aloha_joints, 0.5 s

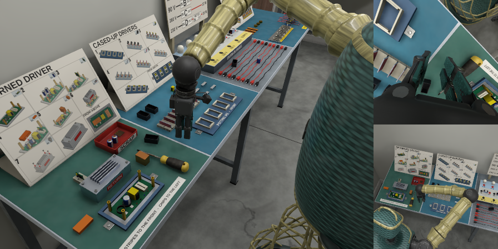R joints 106 34 63 123 -89 -67 66, 574 -40 77, 0 1 -100, -34 94 1, 34. Torso joints 635. Base. Camera 197 647 726, 37 -69 -62, -87 -49 3
[1.850, 0.588, 1.093, 2.154, -1.549, -1.165, 1.156, 0.30, 0.635, 0.000, 0.000, 0.000]

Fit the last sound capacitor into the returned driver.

[1.912, 0.896, 0.997, 2.234, -1.583, -1.200, 1.483, 0.30, 0.635, 0.000, 0.000, 0.000]
